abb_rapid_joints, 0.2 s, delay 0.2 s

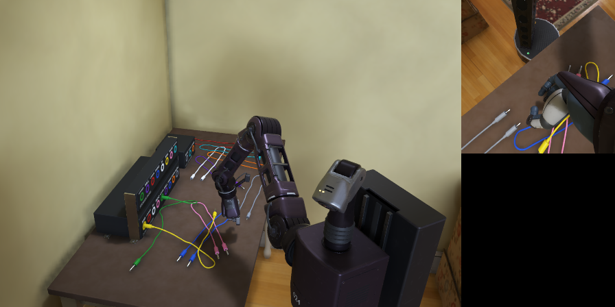R joints 18 131 -91 104 -46 42 69, 8 -566 74, -46 -45 -77, 29 74 -61, 14, tips 15 21 90, 14 58 91, 6 36 62, -9 34 56, -18 33 50. Torso joints 576. Base. Camera 624 595 1054, -39 -78 -48, -90 44 1
MoveAbsJ [17.6,131.4,-90.7,104.2,-45.6,41.7,69.3], vmax, fine, tool0;
g_MoveTo 14.1;
Set_thumb [14.5,20.5,90.5];
Set_index [14.1,58.1,91.3];
Set_middle [5.6,36.3,62.2];
Set_ring [-8.6,33.5,55.6];
Set_little [-17.9,32.7,49.9];
Set_torso [575.9];
Set_base [0.0,0.0,0.0];

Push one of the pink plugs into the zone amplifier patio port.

MoveAbsJ [35.9,128.9,-102.7,97.5,-12.1,44.8,83.9], vmax, fine, tool0;
g_MoveTo 14.2;
Set_thumb [14.5,19.6,90.3];
Set_index [14.2,58.3,91.3];
Set_middle [5.6,36.3,62.3];
Set_ring [-8.7,33.6,55.6];
Set_little [-17.5,32.9,49.5];
Set_base [-0.1,-0.2,0.0];
